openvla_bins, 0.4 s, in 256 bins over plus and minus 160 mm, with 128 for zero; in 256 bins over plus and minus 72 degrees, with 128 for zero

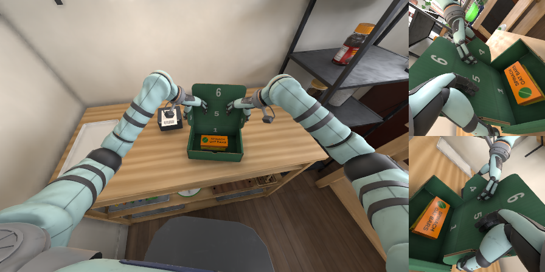R 136 -81 567, 0 47 88, -88 -42 22, 63, tips 12 1 104, 18 77 106, 4 77 105. L -35 -91 576, 5 48 88, -94 32 -12, 71, tips 12 7 103, 18 -78 105, 4 -76 106. Base. Head 6 46. Camera 1372, -1 -61 -79

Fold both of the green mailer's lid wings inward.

115 127 128 127 129 129 199 128 128 128 128 128 128 127 129 128 141 129 127 128 127 127 156 128 115 130 128 133 129 129 133 127 128 128 128 128 128
